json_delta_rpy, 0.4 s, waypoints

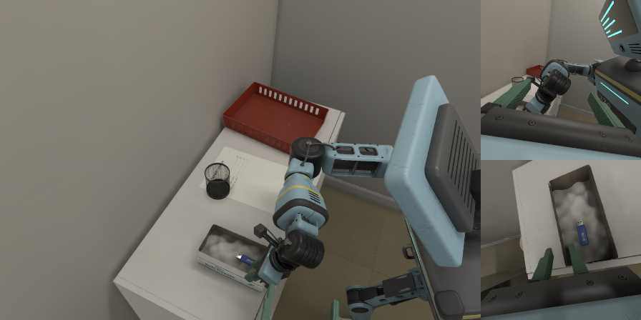R 545 9 107, 50 -9 -86, -40 -90 -13, 31. L 461 153 329, -20 -98 -6, -98 20 -5, 110. Camera 581 369 978, 1 -65 -76, -100 -3 1

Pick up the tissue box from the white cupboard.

{"right": {"position": {"x": 14.3, "y": 0.0, "z": -45.1}, "rotation": {"roll": 0.0, "pitch": 0.0, "yaw": 0.4}}, "left": {"position": {"x": 0.1, "y": -0.1, "z": 0.0}}}
